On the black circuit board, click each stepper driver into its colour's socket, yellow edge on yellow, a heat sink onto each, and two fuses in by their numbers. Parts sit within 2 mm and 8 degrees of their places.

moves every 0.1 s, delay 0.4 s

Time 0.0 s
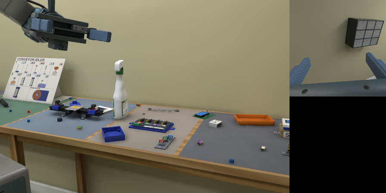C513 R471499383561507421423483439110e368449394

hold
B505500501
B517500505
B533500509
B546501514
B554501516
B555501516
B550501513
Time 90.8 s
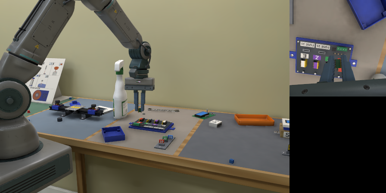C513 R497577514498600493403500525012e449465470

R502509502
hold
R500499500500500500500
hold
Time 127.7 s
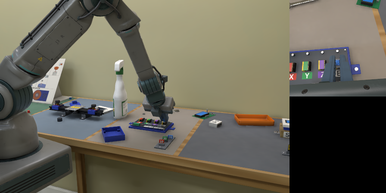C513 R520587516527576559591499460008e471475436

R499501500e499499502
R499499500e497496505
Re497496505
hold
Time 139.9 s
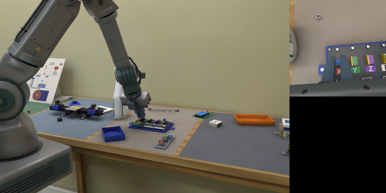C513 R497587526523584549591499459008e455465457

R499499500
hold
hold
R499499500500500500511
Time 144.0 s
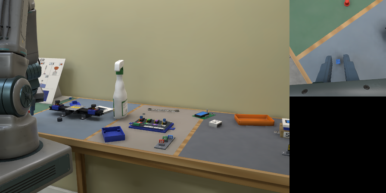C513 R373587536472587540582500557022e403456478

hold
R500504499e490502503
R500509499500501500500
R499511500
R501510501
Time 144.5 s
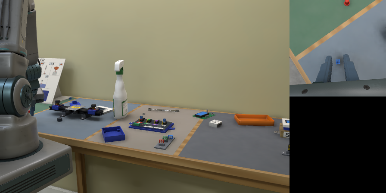C513 R373587536472587540582500557022e403456478

R501507500e490504506
R499504500
hold
hold
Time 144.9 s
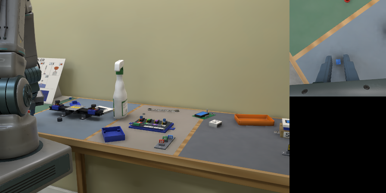C513 R373591536472587540583500556022e398458482

hold
R500500499500500500478
hold
hold
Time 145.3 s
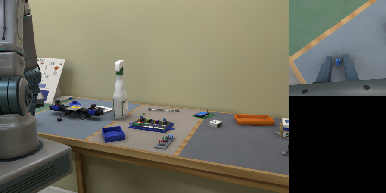C513 R373592536472587541583500556022e396458483

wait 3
R502493500
R505486501e505492485
R516483500500501500500
R529484500500503500500
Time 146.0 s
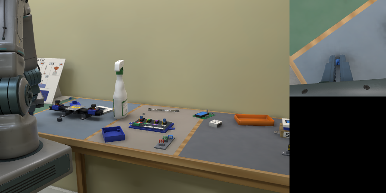C513 R373592536472587541583500556008e396458482

R543486501500506501500
R551488500499509501500
R555491500499511501500
R557493499499513501500
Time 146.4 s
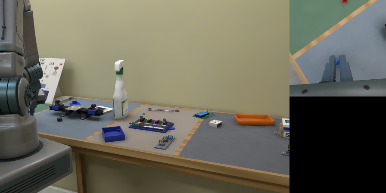C513 R378586536473587541583500556008e401455476

R557494498499513501500
R557495497500513501500
R557496497500513500500
R557497496500513500500
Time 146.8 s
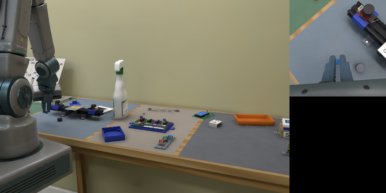C513 R400582536477587544590502543008e411453470

R557497495500513500500
R556498494500514500500
R556498494500514500500
R556499493500513500500
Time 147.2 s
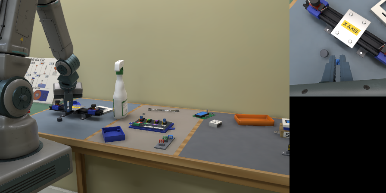C513 R424580535485587547597503525008e417452467

R557500492500513500500
R557500491500513499500
R557500490500514499500
R557500489500514499500
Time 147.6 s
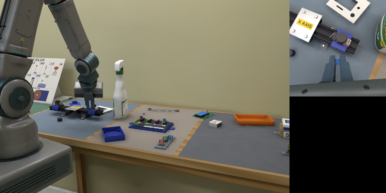C513 R448579533494587549600504505008e423454468

R556501489499513499500
R556502488499513498500
R556503487500513498500
R555504486500513498500
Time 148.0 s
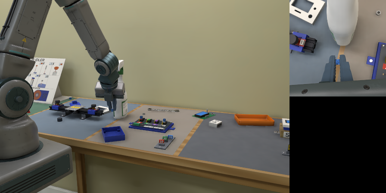C513 R472579529504587549599504486008e430456470

R548505488499509498500
R540506489499506499500
R527508493
R516508495
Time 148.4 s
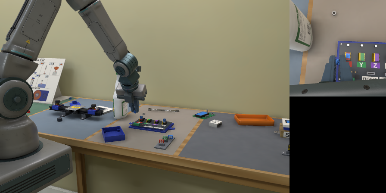C513 R496580523515587547595502467008e439461473

R506505498
hold
R500500500
R500500500500501500500
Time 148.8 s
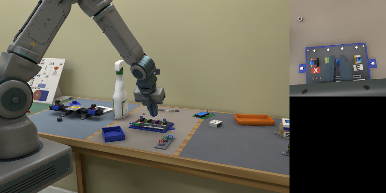C513 R511583519519587545592501460008e446466476

hold
hold
R500502501
R500504501
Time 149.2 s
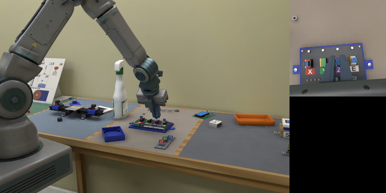C513 R512584519519587545592500460008e446466476

R500504500500499500500
R500503500
R500505500
R500508500
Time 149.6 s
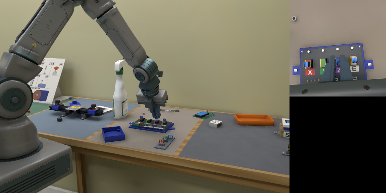C513 R512585519520587545591500459008e446466476

R500509500
R500512500
hold
hold
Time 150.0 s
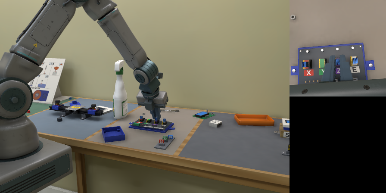C513 R512586519520587546592500460008e448467476

hold
R500504500
R499500500
R499499500
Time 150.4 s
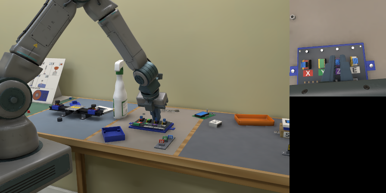C513 R512587519520587546592500460008e448467476

hold
hold
hold
R500501500
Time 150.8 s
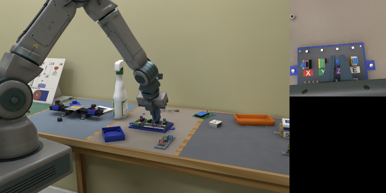C513 R512586519519587545592500460008e448467476

R500501500500500500511
R500501500
hold
hold
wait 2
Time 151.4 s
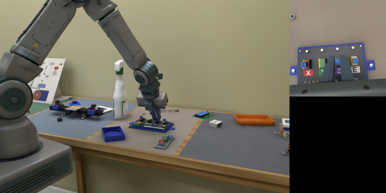C513 R512587519519587545592500460019e448467477

R500494500495500502500
R500488499490500505500
R499489500486500506500
R499494498484500507488
R499498498482500508500
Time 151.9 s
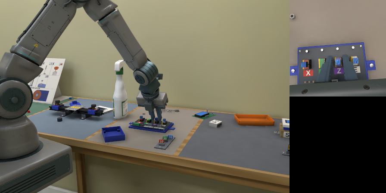C513 R512586519518589543592500460019e447467478

R500500498482500508500
R500502498482500507500
R499503497484500506500
R499504498490500504500
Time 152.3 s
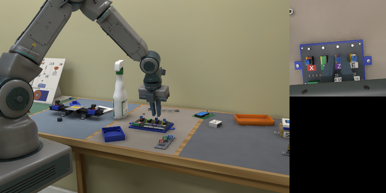C513 R512582519509597522592501460004e440471489

R500506500
R501509500
R500512500
R500513500
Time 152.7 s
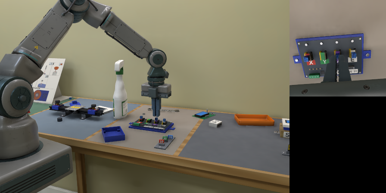C513 R512583518500600500592500460004e439478499

R499517500
R499517500
R499516500499500501500
R499510500
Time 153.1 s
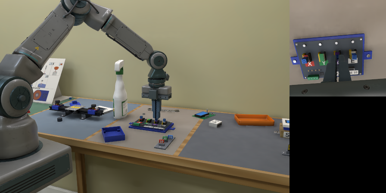C513 R512585518501600501592500460004e440479500

R499503500499500501519
R499496500
R499491500
R500490500
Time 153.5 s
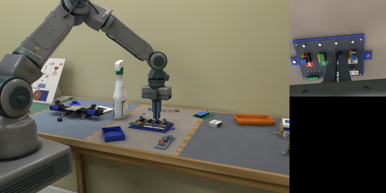C513 R512585518500600500592500460004e440480500

hold
hold
hold
hold
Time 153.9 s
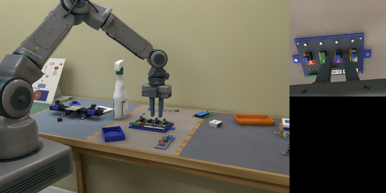C513 R512583518500600500592500460023e439478499

hold
R500503500
R500506500
R500508500
R500508500
R500506500
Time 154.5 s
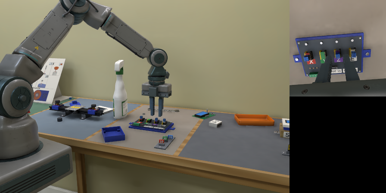C513 R512583518500600500592500460023e439479499

R500503500
R500501500
R500500500500500500477
hold
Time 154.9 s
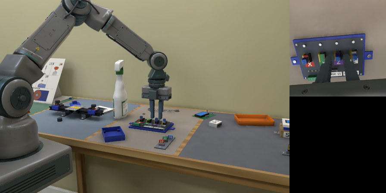C513 R512586518500600500592500460023e440480500

R500500500
hold
hold
hold
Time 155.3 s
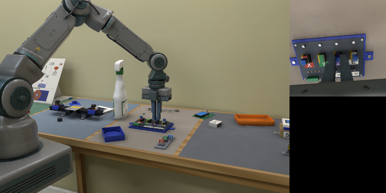C513 R512586518500600500592500460008e440480500

hold
R500501500
R500502499
R500504499
R500505500
R500506500
R500507500
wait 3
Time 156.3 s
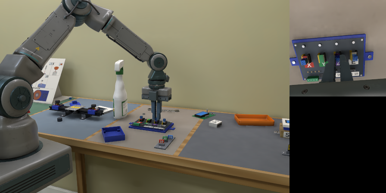C513 R512586518500600500592500460008e440480500

R500502499
R500500499
R500499499
hold
hold
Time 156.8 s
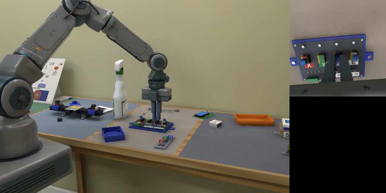C513 R512587518500600500592500460008e440480500

R500500500500500500511
hold
hold
hold
hold
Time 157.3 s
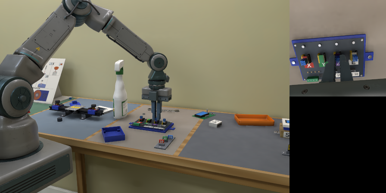C513 R512587518500600500592500460019e440480500

R500493500
R497486499
R487481496
R475479493501499500505
R461480491502498500500
R452483489503497500500
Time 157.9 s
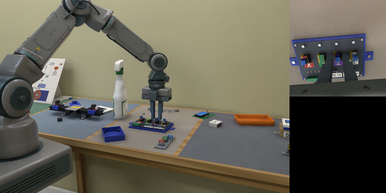C513 R512585518500600500592500460019e439479499

R446486491504496500500
R445487493506494500500
R445488497508492500500
R445489501509491500500
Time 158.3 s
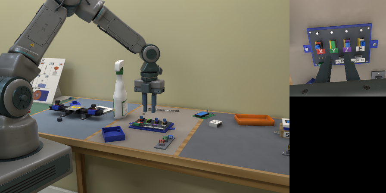C513 R499577515500600502592501462024e427467491

R444491507510490500500
R445492513510489500500
R448492521511488501500
R450492528511488501500
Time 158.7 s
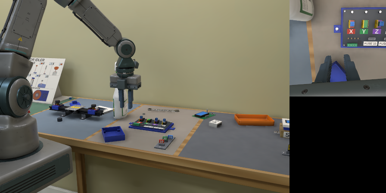C513 R476571513500599513596504471024e415454473

R455494536511487501500
R459495542511487502500
R466496548510487503500
R471497551510487502500
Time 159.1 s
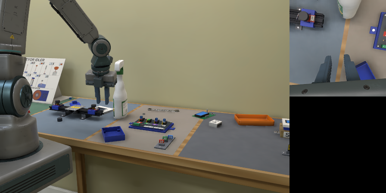C513 R453568519496596528599507488024e410449459

R475498554509488502500
R478499555508488502500
R481500556508488503500
R484501556508488502500
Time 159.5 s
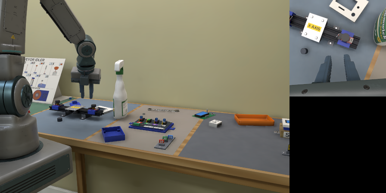C513 R436566537488591540599509509024e408451464

R485501556507489502500
R485502557506489502500e501521539
R486503557506488502500e501524540
R485504556506488502500
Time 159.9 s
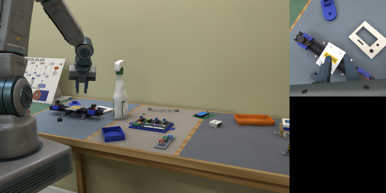C513 R427566560478585547596510527024e409456478

R485504555506489501500
R484505555506489501500
R482507554505488501500
R481509552505487501500
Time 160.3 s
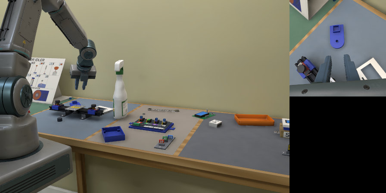C513 R420566584467581549589509544024e409466495

R477511550505487500500
R475513549505488500500
R472516547505488500500
R472519543504489500500
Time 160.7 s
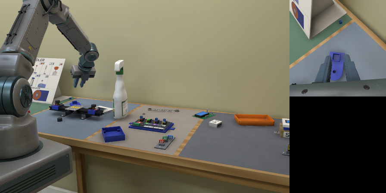C513 R412569606458577548580507559024e410480510

R474523534503492499500
R479524525502496500500
R488522515502498500500
R496518508
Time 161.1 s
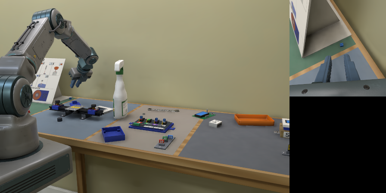C513 R400574626449574544568502573024e409500523

R499509503
R500503501
hold
hold
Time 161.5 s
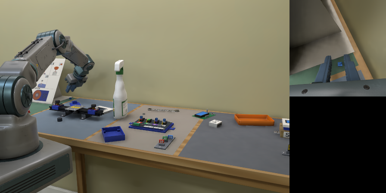C513 R392584636447573543563500578024e408513529

R501505499500502500500
R501510499500503500500
R500513500500503500500
R500512501
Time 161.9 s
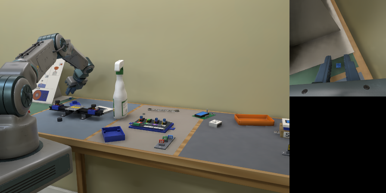C513 R392585636447573543563500578024e408514529

R500509500
R500505500
hold
hold
